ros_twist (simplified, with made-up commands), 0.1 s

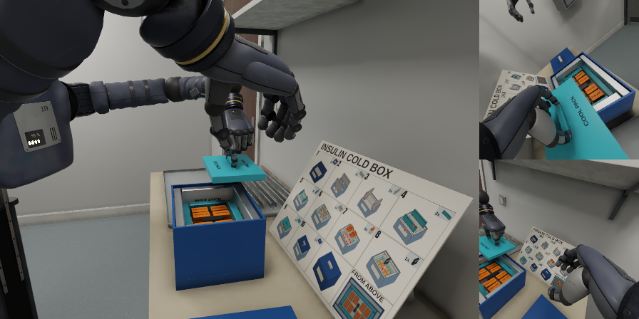R 686 -310 369, -5 47 -88, 78 57 26, 44, tips 15 17 124, 21 76 125, 4 76 125, -13 76 121, -27 79 109. L 602 98 215, -1 0 -100, -37 93 1, 36, tips 15 -11 124, 15 -80 125, 6 -45 63, -11 -42 56, -22 -42 51. Base. Camera 723 -671 435, -12 95 -27, 99 13 2

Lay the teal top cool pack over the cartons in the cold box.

right_twist: {linear: {x: 0.000, y: 0.000, z: 0.000}, angular: {x: 0.00, y: 0.00, z: 0.00}}
right_gripper: {position: 0.043}
right_thumb: {thumb_x: 0.000, thumb_y: 0.000, thumb_z: 0.000}
right_index: {index_x: 0.000, index_y: 0.000, index_z: 0.000}
right_middle: {middle_x: 0.000, middle_y: 0.000, middle_z: 0.000}
right_ring: {ring_x: 0.000, ring_y: 0.000, ring_z: 0.000}
right_little: {little_x: 0.000, little_y: 0.000, little_z: 0.000}
left_twist: {linear: {x: -0.028, y: -0.233, z: 0.007}, angular: {x: -0.01, y: -0.03, z: -0.05}}
left_gripper: {position: 0.021}
left_thumb: {thumb_x: 0.000, thumb_y: 0.000, thumb_z: 0.000}
left_index: {index_x: 0.000, index_y: 0.000, index_z: 0.000}
left_middle: {middle_x: 0.000, middle_y: 0.000, middle_z: 0.000}
left_ring: {ring_x: 0.000, ring_y: 0.000, ring_z: 0.000}
left_little: {little_x: 0.000, little_y: 0.000, little_z: 0.000}
cmd_vel: {linear: {x: 0.000, y: 0.000}, angular: {z: 0.00}}
